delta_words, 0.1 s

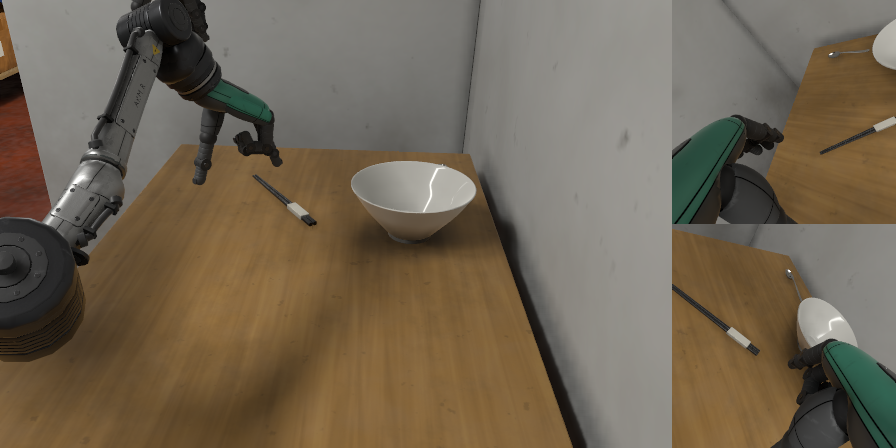R -128 320 756, -3 100 0, 82 2 58, 72, tips 15 -12 123, 15 106 124, 6 44 75, -10 40 66, -21 39 60. L -255 184 937, 0 100 0, -75 0 -66, 96, tips 15 12 123, 21 -106 124, 4 -106 125, -13 -107 122, -28 -104 102. Camera 462, 0 47 88, 100 -1 0

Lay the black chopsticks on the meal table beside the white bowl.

R right 1 down 1 away 7 tipright 1 close 1t500500500i500500500m500500499r500500500l500500500 L right 0
